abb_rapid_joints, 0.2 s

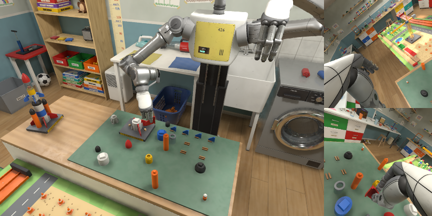R joints 34 47 -37 118 47 -71 29, 620 -179 169, -4 8 -100, 86 51 0, 0, tips 17 42 134, 18 57 135, 7 49 67, -11 46 60. L joints 94 69 -51 110 83 -96 61, 631 237 595, 0 0 -100, -100 0 0, 104, tips 9 10 133, 25 -112 135, 7 -113 135, -11 -113 131. Torso joints 856. Base. Camera 1328 197 830, -74 -32 -59, -39 92 -1
T_ROB_R: MoveAbsJ [33.6,46.7,-36.8,117.7,47.4,-71.3,29.2], vmax, fine, tool0;
T_ROB_R: g_MoveTo 0.0;
T_ROB_R: Set_thumb [17.1,41.7,133.7];
T_ROB_R: Set_index [18.3,56.9,135.5];
T_ROB_R: Set_middle [6.9,48.7,67.5];
T_ROB_R: Set_ring [-10.9,45.7,60.2];
T_ROB_L: MoveAbsJ [94.3,69.3,-50.7,110.4,83.3,-96.4,61.2], vmax, fine, tool0;
T_ROB_L: g_MoveTo 103.7;
T_ROB_L: Set_thumb [8.8,10.0,133.1];
T_ROB_L: Set_index [24.9,-112.4,134.8];
T_ROB_L: Set_middle [6.5,-112.6,135.3];
T_ROB_L: Set_ring [-11.3,-113.3,131.3];
Set_torso [856.2];
Set_base [0.0,0.0,0.0];

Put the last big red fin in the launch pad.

T_ROB_R: MoveAbsJ [30.8,53.6,-33.1,115.8,57.7,-65.8,18.0], vmax, fine, tool0;
T_ROB_R: Set_thumb [18.1,52.4,130.8];
T_ROB_R: Set_index [19.7,46.5,131.5];
T_ROB_R: Set_middle [6.9,48.7,67.3];
T_ROB_R: Set_ring [-10.9,45.8,60.2];
Set_base [0.1,0.0,0.0];
